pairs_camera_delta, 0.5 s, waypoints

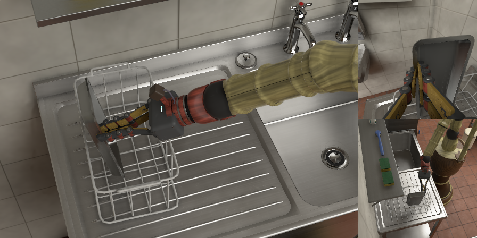R -162 32 1312, -91 26 32, -3 -82 57, 2. Camera 1350, 1 -60 -80

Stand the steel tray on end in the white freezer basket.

position x=-13 y=+47 z=+59 rotation rx=+0.4 ry=-0.1 rz=+0.1 grip=-2
